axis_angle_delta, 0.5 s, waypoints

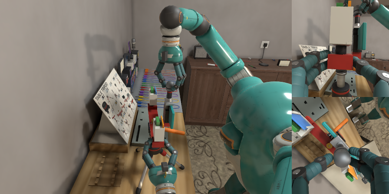R 413 -13 445, -4 5 -100, -86 51 6, 28, tips 0 -22 144, 12 24 146, -12 22 146. L 445 118 276, 17 -93 33, -98 -19 -1, 35, tips 0 27 145, 12 -26 146, -12 -25 146. Base. Camera 453 655 747, 6 -88 -47, -100 -8 1

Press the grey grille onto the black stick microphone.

right position: 0.0 0.0 0.0; rotation: 0.97 -0.24 0.02 0.6; gripper: 4.2; thumb: 0.0 -0.8 0.1; index: 0.0 0.6 0.0; middle: 0.0 0.8 0.0
left position: 0.1 -0.1 -0.1; rotation: -0.45 0.80 0.40 1.1; gripper: 2.2; thumb: 0.0 -3.5 -1.6; index: 0.0 2.7 -1.0; middle: 0.0 2.9 -1.3
base: 0.0 0.0 0.0
